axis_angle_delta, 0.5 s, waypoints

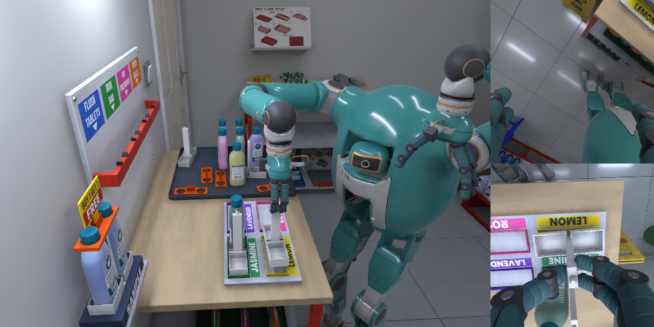R 490 5 183, 2 4 -100, 52 85 5, 5, tips 0 -11 144, 12 10 146, -12 11 146. L 271 255 316, 0 0 -100, 0 -100 0, 126, tips 0 75 145, 12 -74 147, -12 -74 147. Base. Camera 956 521 676, -51 -72 -47, -81 58 0

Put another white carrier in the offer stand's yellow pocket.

right position: 0.0 0.0 -0.6; rotation: 0.77 -0.62 0.11 0.3; gripper: 0.0; thumb: 0.0 1.2 -0.6; index: 0.0 -1.1 -0.5; middle: 0.0 -1.0 -0.4
left position: -0.1 0.0 0.0; rotation: 0.39 -0.76 -0.52 0.1
base: 0.0 0.0 0.0
